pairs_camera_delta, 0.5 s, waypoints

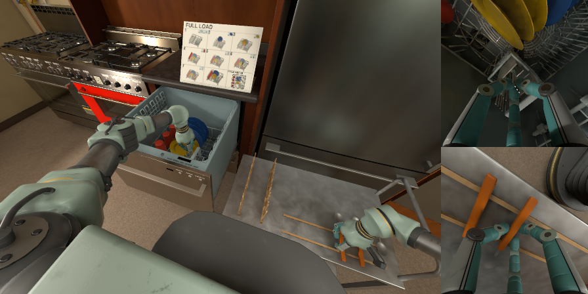R 472 371 655, 0 67 74, -94 -24 23, 20, tips 0 -19 147, 13 9 148, -16 9 147. L -168 11 895, 6 63 77, 59 -65 48, 2, tips 0 11 147, 6 -4 146, -7 -5 146. Base. Head 20 48. Camera 919, 0 -67 -75

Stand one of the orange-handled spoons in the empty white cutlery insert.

R: position x=+0 y=+0 z=+0 grip=-20 thumb thumb_x=+0 thumb_y=+12 thumb_z=-5 index index_x=-14 index_y=-10 index_z=-8 middle middle_x=+14 middle_y=-8 middle_z=-7 | L: position x=+0 y=+0 z=+0 rotation rx=+0.1 ry=-0.1 rz=-0.1 grip=+7 thumb thumb_x=+0 thumb_y=+3 thumb_z=+0 index index_x=+3 index_y=-2 index_z=+0 middle middle_x=-3 middle_y=-2 middle_z=+0 | base forward=+0 left=+0 turn_left=+0.0
